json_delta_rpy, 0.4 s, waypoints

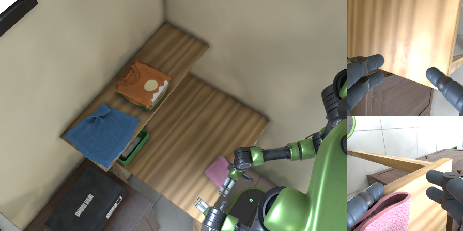R 280 53 824, 0 70 -72, 0 72 70, 50, tips 0 -34 145, 12 33 146, -12 33 147. L 316 194 895, 60 -23 -76, -79 0 -62, 50, tips 0 34 145, 12 -33 146, -12 -33 146. Base. Camera 183 499 2493, 28 -34 -90, -81 -58 -4

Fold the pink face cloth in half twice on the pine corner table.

{"right": {"position": {"x": -0.5, "y": -2.8, "z": -2.0}, "grip": 0.32, "thumb": {"thumb_x": 0.0, "thumb_y": 5.0, "thumb_z": 0.0}, "index": {"index_x": 0.0, "index_y": -5.3, "index_z": 0.0}, "middle": {"middle_x": 0.0, "middle_y": -5.0, "middle_z": 0.0}}, "left": {"position": {"x": 0.8, "y": -0.7, "z": -0.7}, "rotation": {"roll": -0.6, "pitch": 0.3, "yaw": -0.5}, "thumb": {"thumb_x": 0.0, "thumb_y": 0.3, "thumb_z": 0.1}, "index": {"index_x": 0.0, "index_y": 0.2, "index_z": -0.1}, "middle": {"middle_x": 0.0, "middle_y": -0.7, "middle_z": 0.1}}, "base": {"forward": 0.0, "left": -0.4, "turn_left": 0.0}}
